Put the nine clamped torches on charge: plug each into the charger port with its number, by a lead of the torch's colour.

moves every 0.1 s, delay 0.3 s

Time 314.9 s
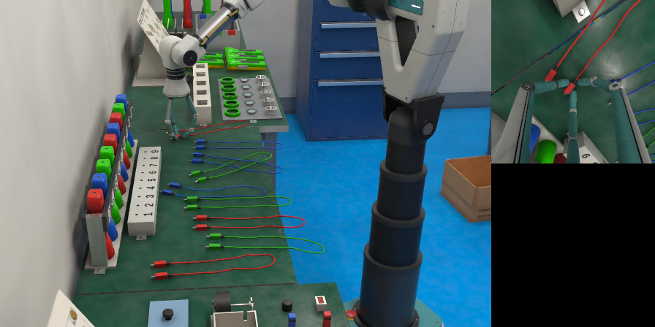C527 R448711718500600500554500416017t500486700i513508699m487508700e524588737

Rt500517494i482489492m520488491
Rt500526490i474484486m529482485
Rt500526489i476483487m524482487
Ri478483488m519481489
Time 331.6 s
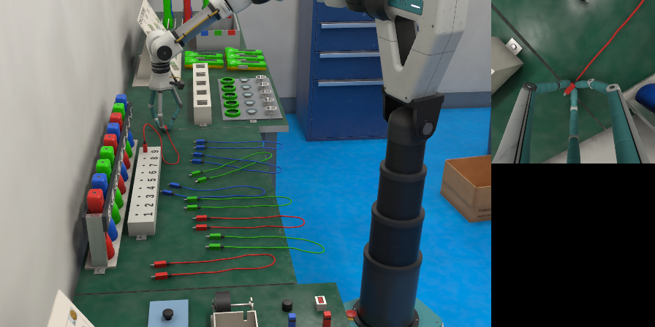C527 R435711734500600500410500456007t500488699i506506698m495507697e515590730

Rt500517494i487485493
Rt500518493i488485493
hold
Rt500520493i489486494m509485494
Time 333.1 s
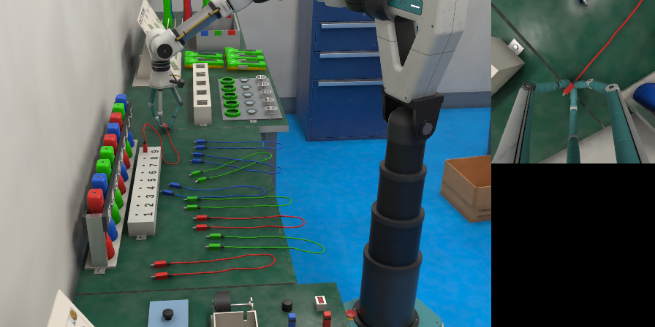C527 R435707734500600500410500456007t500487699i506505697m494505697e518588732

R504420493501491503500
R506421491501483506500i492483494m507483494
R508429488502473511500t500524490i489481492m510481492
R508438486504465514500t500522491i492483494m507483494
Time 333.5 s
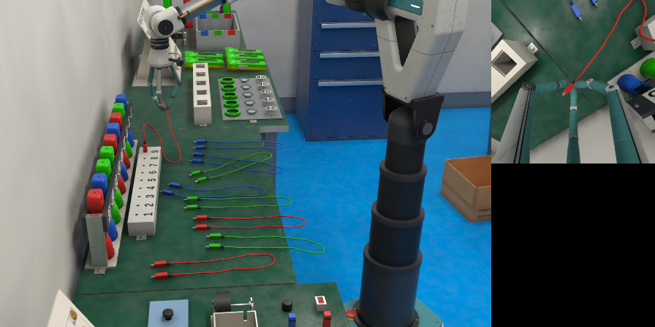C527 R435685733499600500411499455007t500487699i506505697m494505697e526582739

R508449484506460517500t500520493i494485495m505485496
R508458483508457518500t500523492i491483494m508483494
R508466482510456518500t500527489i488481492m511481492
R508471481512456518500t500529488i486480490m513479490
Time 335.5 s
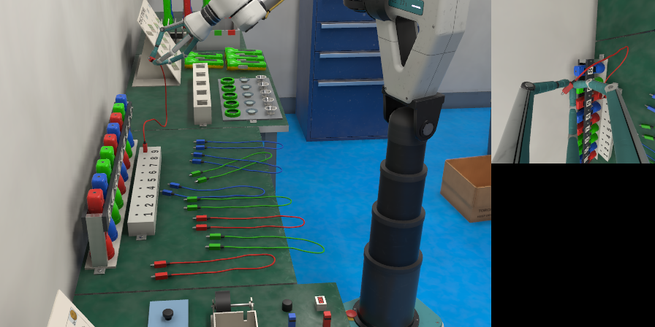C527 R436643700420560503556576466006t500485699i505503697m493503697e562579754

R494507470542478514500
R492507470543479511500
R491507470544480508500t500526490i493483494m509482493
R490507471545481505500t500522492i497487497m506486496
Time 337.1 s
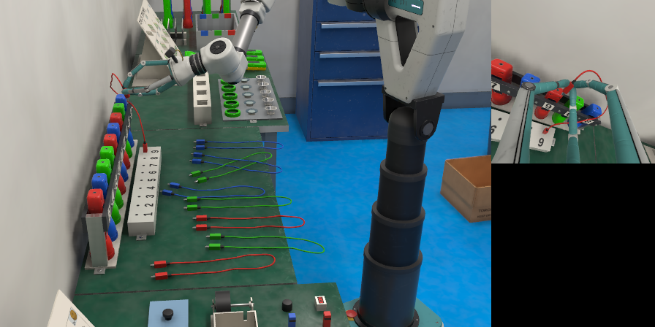C527 R416654667406534502497488599007t500486699i506504698m493504698e522588735

hold
hold
hold
R501506500
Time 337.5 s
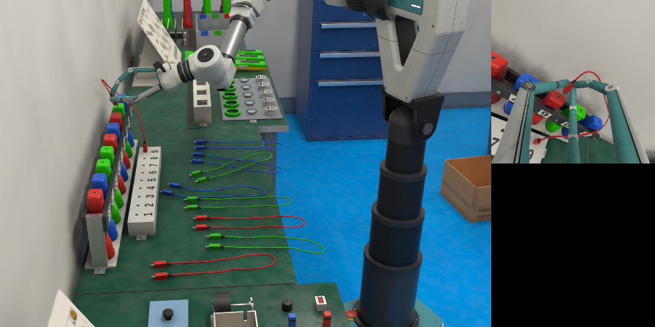C527 R410657665406534502495481598007t500486699i506504698m493504698e518589732

R500513500
R498516501
R496514501
R497510501
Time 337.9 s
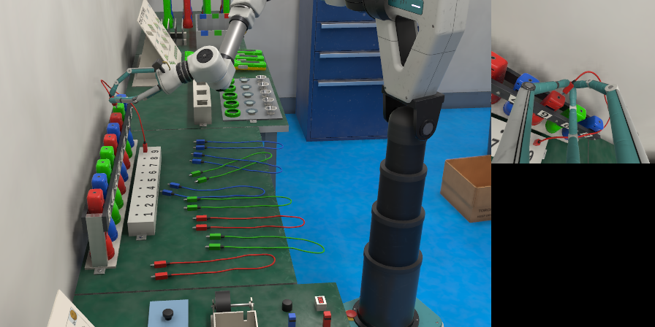C527 R410658665406534502495481598007t500486699i506504698m493504698e518589732

R500508501
R503506500
R506505499500500499500
R507503499500501497500t500525490i492484494m508484494
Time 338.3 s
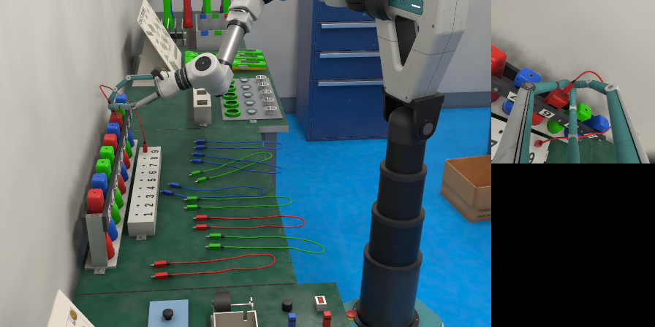C527 R408663666406534502495481598007t500486699i506504698m493504698e516591730

R508502500500500496500t500528488i489481492m510481492
R508501501500500495500t500530487i486480491m512480491
R508501501500500494500m512479491
R507501501500500494500i487481491m511479491
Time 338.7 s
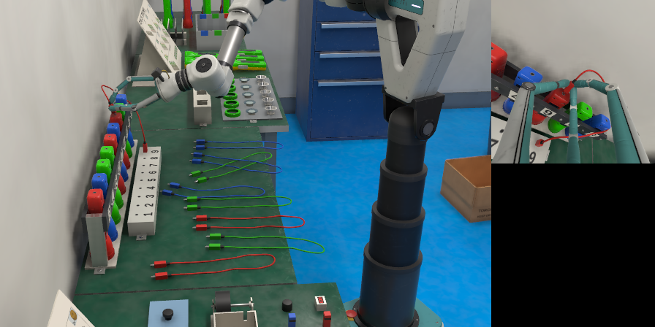C527 R409663666406535502495482598006t500486699i507503698m495504698e516591730

R507502501500500494500i488480492
hold
hold
Ri490480493m510479491
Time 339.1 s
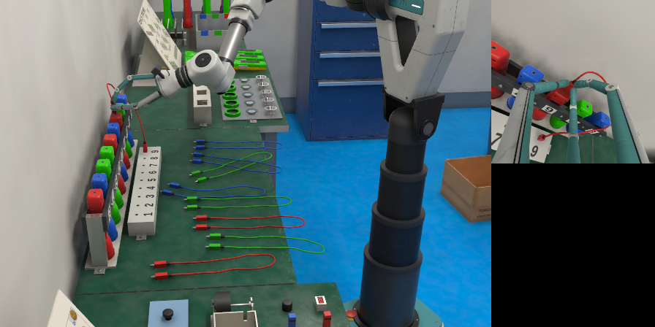C527 R411663666408540502494483598006t500486699i506503697m495504698e518590732

hold
hold
R505503501498500499500t500534484i485478490m515477488
R505504502495500500500t500535484i484477490m515476488
R505506503495500501500
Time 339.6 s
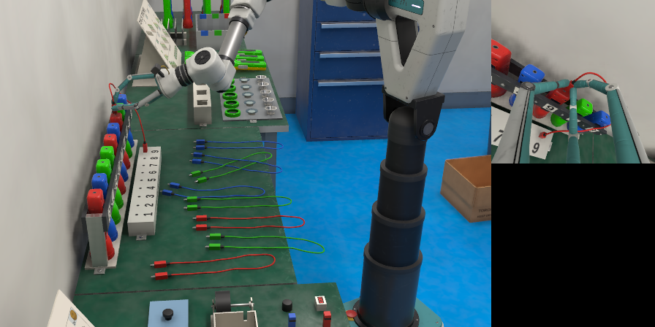C527 R411663666409541502494483598006t500485699i506503697m495503698e518590732

R505507502495500500500i485477490m515475488
R504509502
R504509501499500499500
R504509501i486476490m513475488
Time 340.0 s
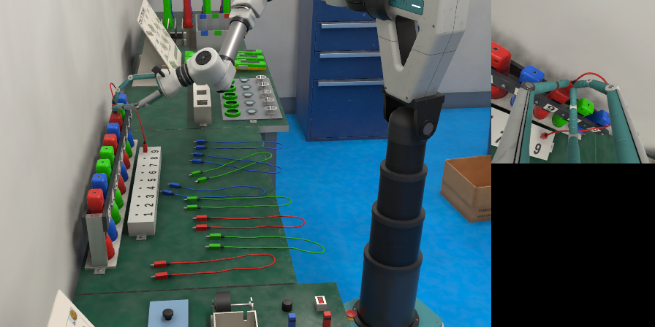C527 R411663666408539500495487599006t500486699i506503697m495503698e519590733

hold
hold
hold
hold
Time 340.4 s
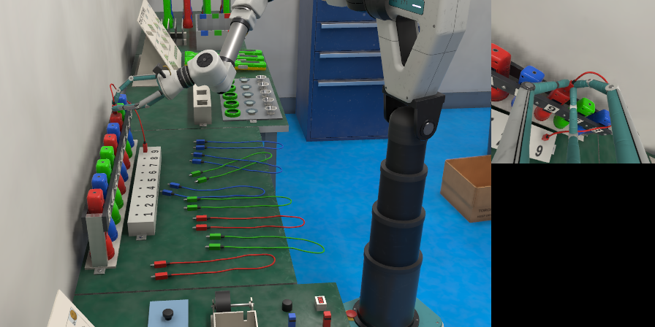C527 R411665666408539499495489599006t500485699i506503697m495503698e519590732

R504502501
R504501501t500528488i488483493m513487492
R504500501t500510497i496494498m503493498
Rt500499500i501500500m499500500
Rt500499500i501500500
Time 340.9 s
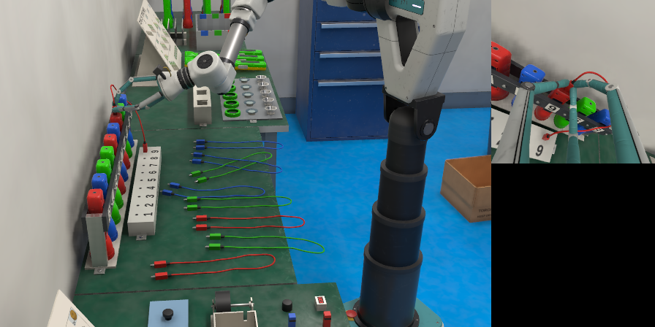C527 R411665666408539499495489599006t500485699i507503697m495503698e519590733

Rt500499500i502500500m498501500
Rt500499500i501500500m497501500
Rt500500499i501500500
Rm499500500
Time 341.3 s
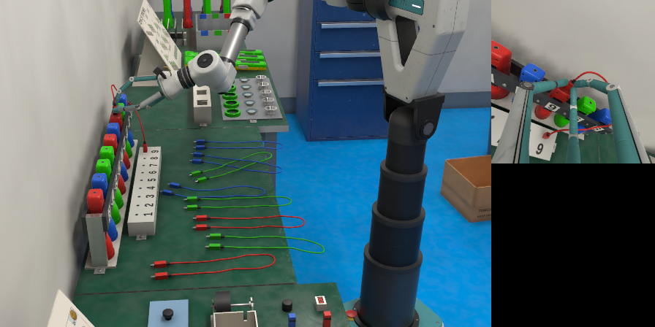C527 R412665667408540499495489599010t500482699i509504697m495504698e519590733

R503497499t500499500i502501500m498501500
R512492499t500495500i507504501m491505501
R525487500t500495500i507505501m491505501
R541482502t500498500i505504501m493504501
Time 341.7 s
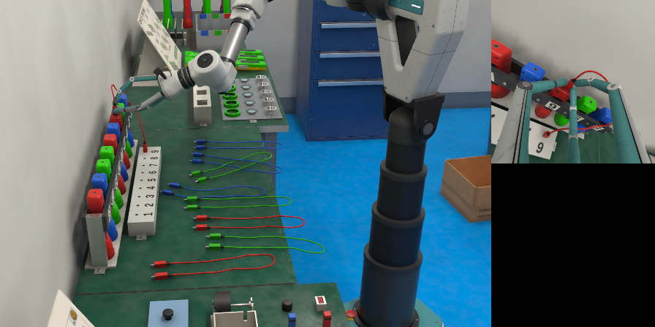C527 R412665667408540499494489599014t500481699i510505697m492505698e519590733

R553481504498501498500t500502500
R554484508491505489500i501501501
R548488511482511480500i501501501
R538494511474517473500
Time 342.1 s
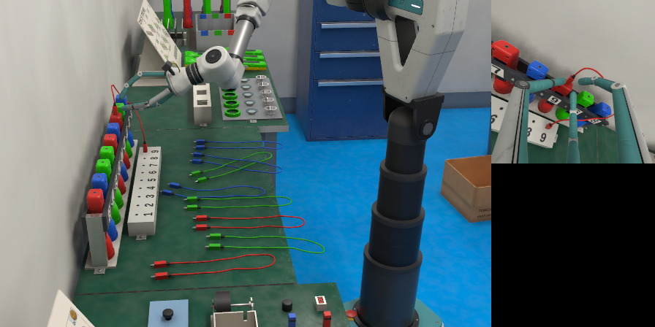C527 R422661667409541499495489599029t500477699i517510699m483511699e525588737

R530498510468523471500m499500500
R524502510467528472500
R520504511467533473500e514496506
R519507512469536474500e508499503
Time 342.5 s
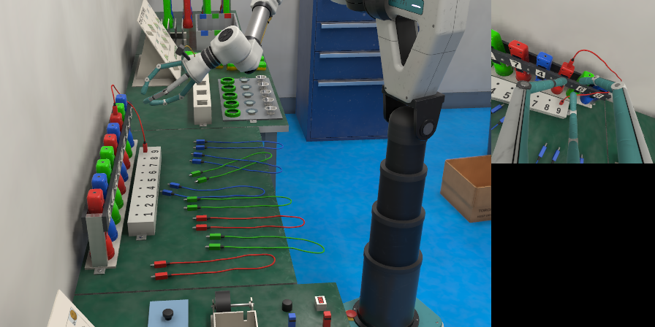C527 R436660671421562500510513599030t500478699i518510700m482511699e535583744

R518508513471538474500e504500502
R518511514474540474500
R517513514477542474500
R517515515481544474500
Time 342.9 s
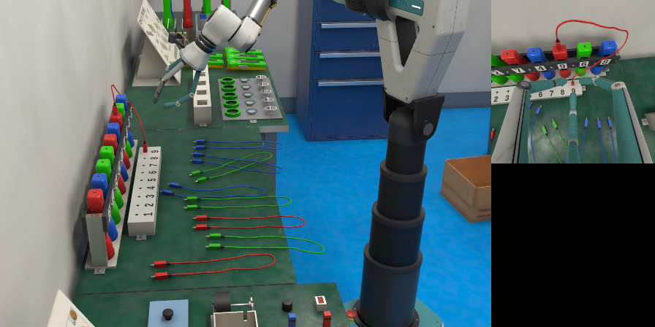C527 R443664675442582500552536578030t500478699i518511700m481511699e538582746

R516516516484545474500
R516517517487546474500
R516518517490547475500
R516520518492548478500
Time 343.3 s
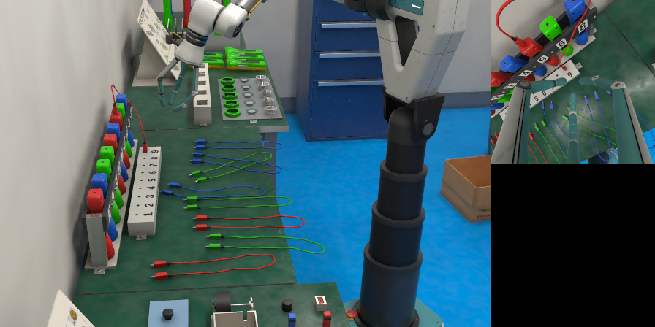C527 R449670681468595501589530535030t500478699i518511700m481511699e535581745

R517522518495550482500
R518523519497551487500
R519524520498552492500
R518524519499553497500
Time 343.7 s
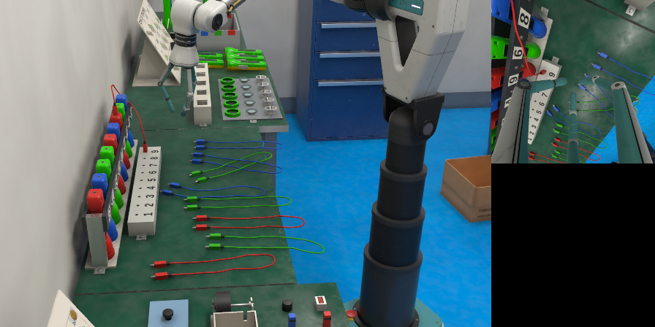C527 R456677686493600500598507482030t500478699i518511700m481511699e531581742

R518525519500554499500
R516524517500552500500
R515524515500548500500
R512523513500541500500
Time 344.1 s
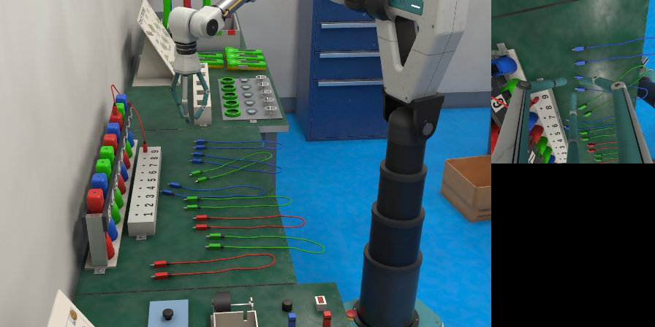C527 R461685693500600500573500431030t500478699i518511700m481511699e533582743

R510522511500532500500
R507516507500521500500
hold
hold
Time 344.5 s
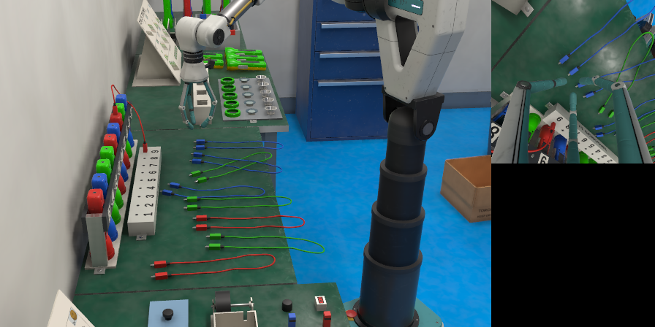C527 R465693697500600500533500405030t500478699i518511700m481511699e535582744

hold
hold
hold
R508516498
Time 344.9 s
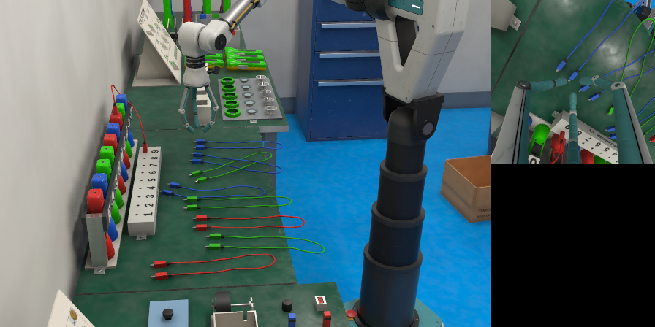C527 R466695698500600500523500403030t500478699i518511700m481511699e535582744

R513532496
R513540497
R508535498
R504526499500501501500
R502518499
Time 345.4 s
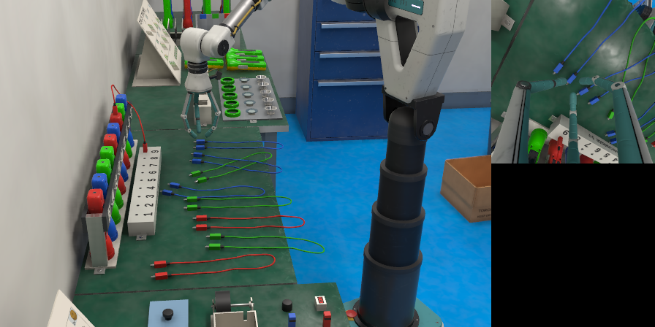C527 R469703698500600500523500403030t500478699i518511700m481511699e533583743

R502511500
R501506499t500501500i497499500m502499500
Rt500504500i495497500m504498500
hold
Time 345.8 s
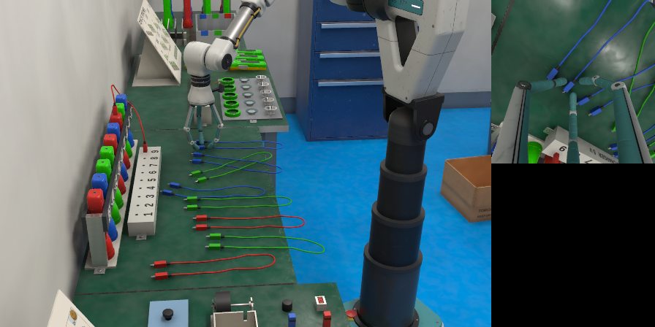C527 R469711697500600500523500403030t500478699i518511700m481511699e531584742

Rt500504500i496497500m504498500
Rt500504500i496497500m504498500
Ri496498500m504498500
Rt500504500i496498500m504498500
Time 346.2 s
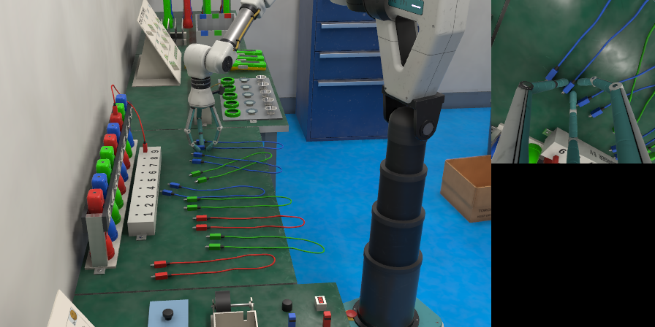C527 R469711697500600500523500403021t500483699i514508699m486508699e530585741

Rt500499500i495498500m504497500
Ri495497500m499500500
Rt500502499i499499499m501499499
Rt500512496i491494495m511493495
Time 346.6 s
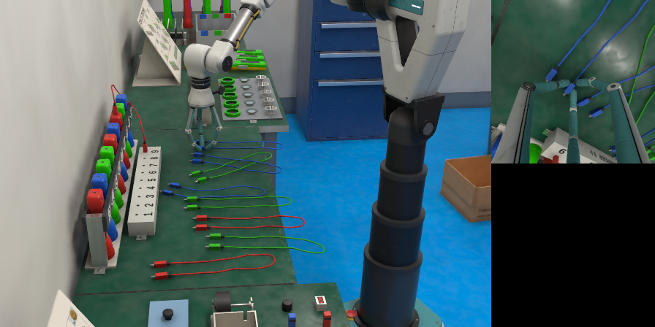C527 R469711697500600500523500403014t500485699i511507700m489507700e530585741

Rt500521493i480487490m524486489
Rt500525490i474483486m528482485
Ri476483487m522482487
Rt500521492i481485490m515483491
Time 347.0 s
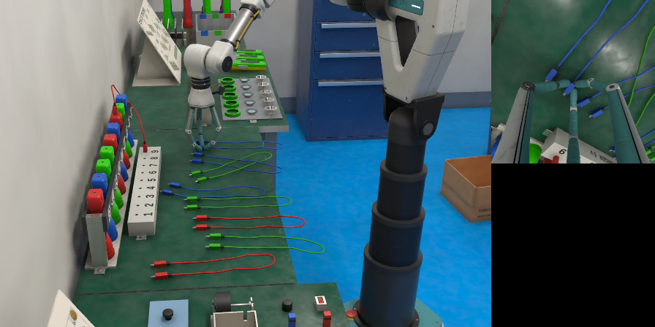C527 R469712697500600500523500403007t500487698i507505698m495506698e530585741

Rt500516495i486488493m510485494
Rt500517494i486487493
Ri487487493m510485494
Rm511485493
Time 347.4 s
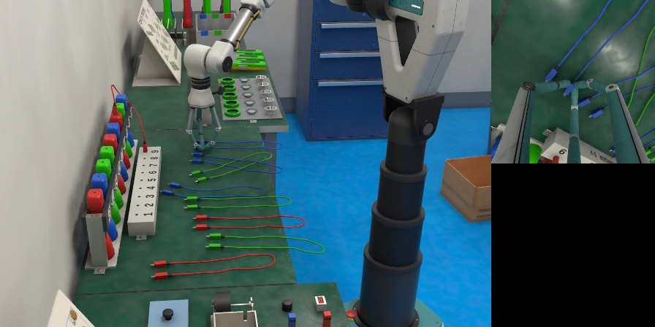C527 R469712697500600500523500403006t500487698i506505698m496506697e530585741

R502496500
R501486500i488487493m510484493
R501473499
R499456499t500519493i489487494
R497443498
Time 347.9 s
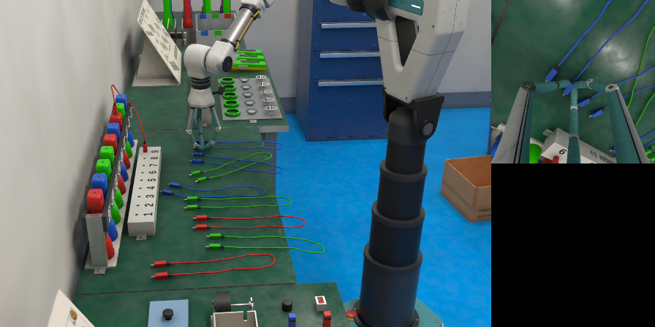C527 R469711697500600500523500403006t500486698i506504698m495505698e531584742

R493431498500498500500i490487494m509483493
R491425497500495499500
R488423495500488499500t500521492
R485424493500481499500t500523491i488485493m511481492
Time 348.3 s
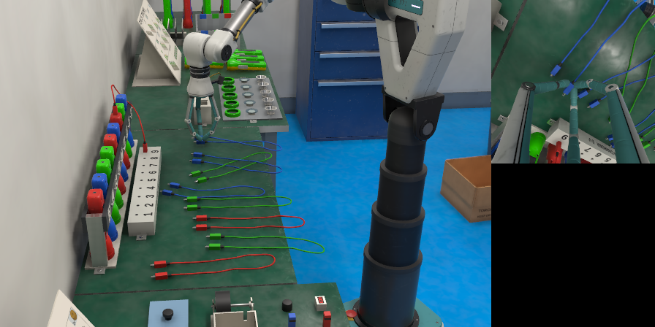C527 R468698697499600500523500403006t500486698i506504697m495505698e536581745

R483430491501471500500t500525490i485483491m514479490
R482437490501463500500t500521492i488484493m511480492
R482447488501456501500t500518494i492487495m508483494
R483456487502453502500i493487496
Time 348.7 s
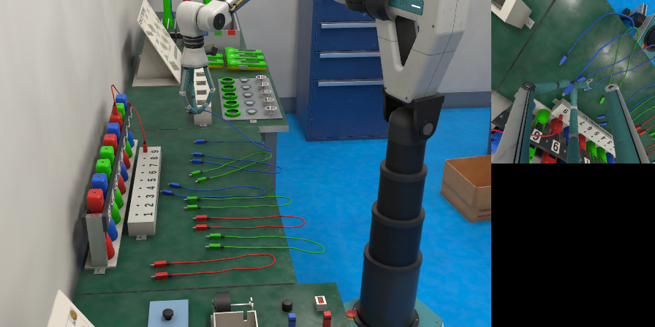C527 R464674696500600500536500407006t500486698i505504697m495505698e538579746

R484465485503453504500t500520493m507483494
R486472485505453507500t500523491i494487495
R487479483508453510500
R489485482511454513500t500521492i494486495m508484494
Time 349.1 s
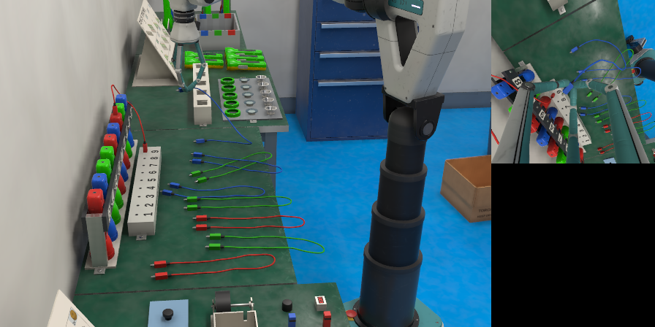C527 R458658692498600501574502433006t500485699i505503698m494504698e534579744

R491491480513455514500t500520492
R492497479515456514500t500521492i493485495m509483494
R493503479517456514500t500525490i490483493m512481492
R493508478520457514500t500522492i493485495m509483494
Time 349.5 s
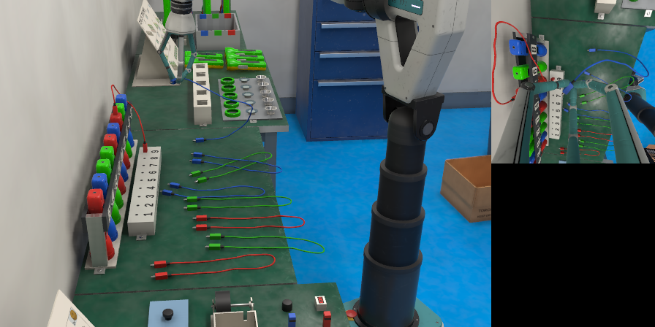C527 R452651688486599506596515478006t500485699i505503698m494504698e533579743

R494513478522458513500t500523491i490484493m511481491
R494516477524459512500t500526490i487482492m514480490
R494520478525460511500t500527489i486481491m515479489
R494523478527461511500i487481491
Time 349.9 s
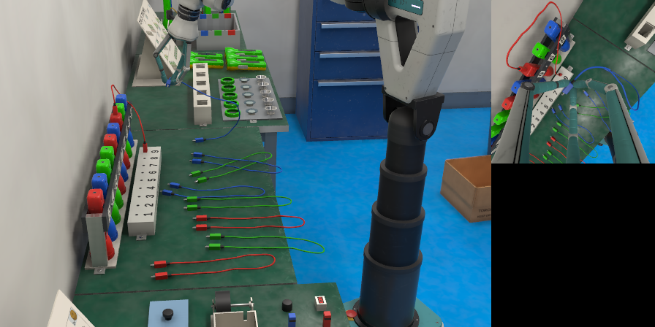C527 R448652682467593513591529529006t500485699i506503698m495503698e531580742

R495526479529463510500i488481491e482513488
R495529479531464510500e479514484
R493532478533467511500m514478490
R491538478534470512500t500525490i491483493m511480491
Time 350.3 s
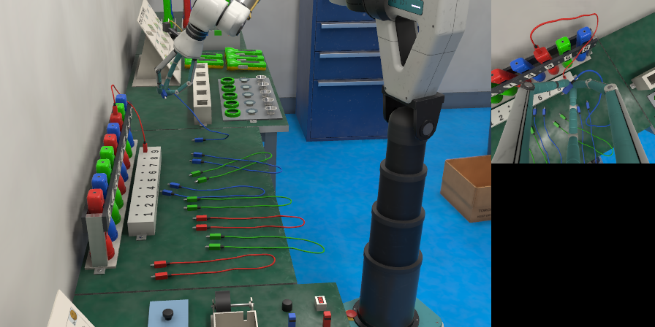C527 R444659676449583520565523572005t500485699i505502697m495503698e526584739

R487547477533477517500t500523491i493484494m509482492
R484555476529484522500t500525490i490483493m512481491
R481557478521490522500t500521493i495488496m507485495
R480552482512495518500
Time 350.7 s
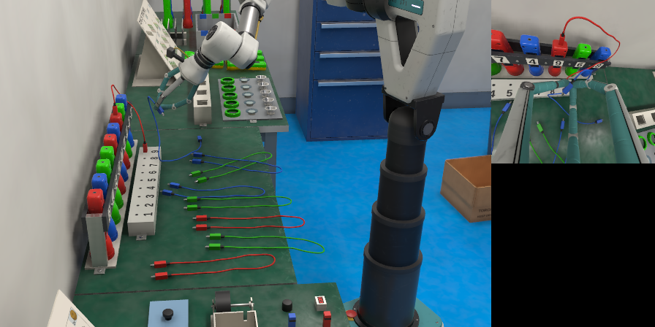C527 R440669670432568526534498594005t500485699i505502698m495503698e516592730

R480540490506498511500
R482528496502499506500t500523491m507485494
R487516499
hold
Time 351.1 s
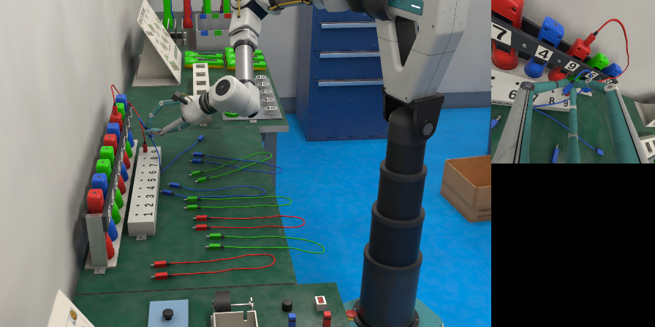C527 R432685664416545531526482595006t500484699i506502698m494503698e507606715

Rt500521492
hold
hold
Rt500522492
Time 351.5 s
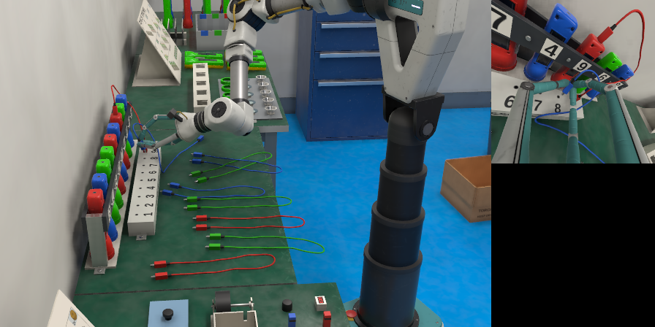C527 R428691663415542531526482595006t500485699i506502698m494503698e506609713

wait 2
R501505501498501501500
R501512502496502501500
R499515503496502501500
R498513503
R499510502
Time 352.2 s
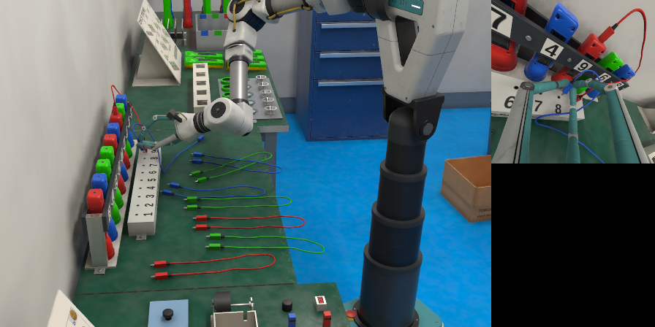C527 R428692664415542531526483595006t500485699i506502698m494503698e506609713

R501508501t500519494i483491492m517490492
R504506499
R506504498499501499500
R507503498499500497500t500520493i481487490m519487490
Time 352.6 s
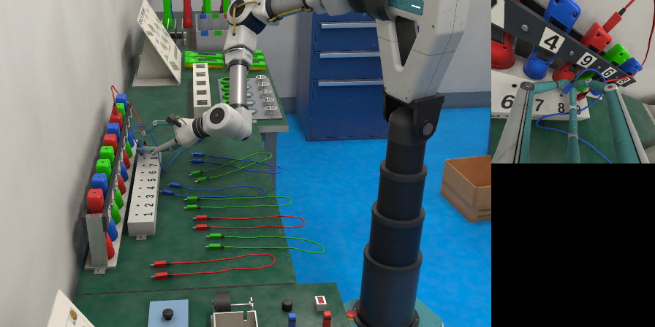C527 R427696665415542531528486595006t500485699i506503698m495503698e506611712

R508501498498500495500t500523492i478485488m522485488
R508501499498500493500t500525490i475484486m524483486
R509500499498500492500
R509500499498500492500
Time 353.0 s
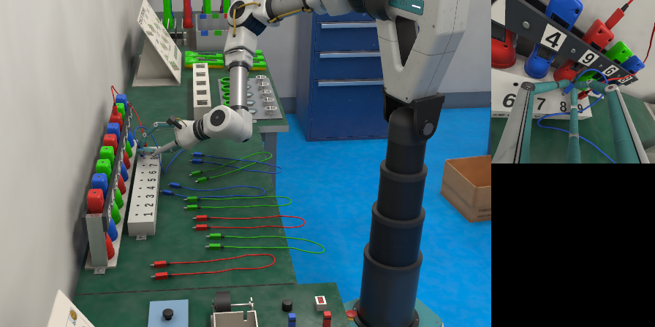C527 R428697664415543531528487595006t500486698i505505698m496505698e506611712

R509501499498500493500
hold
R506501499499500496500
hold
